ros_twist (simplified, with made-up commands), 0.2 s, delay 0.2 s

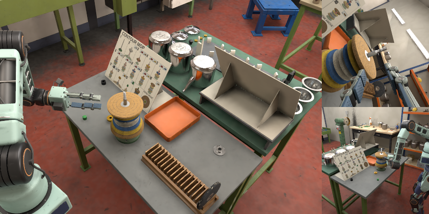R 455 173 243, 60 -79 -9, -5 -15 99, 46. Base. Camera -34 -514 1046, 57 40 -71, 61 -79 4

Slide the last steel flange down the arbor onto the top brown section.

twist: {linear: {x: 0.065, y: -0.195, z: 0.051}, angular: {x: 0.57, y: -0.26, z: -0.31}}
gripper: {position: 0.052}
cmd_vel: {linear: {x: 0.000, y: 0.000}, angular: {z: 0.00}}
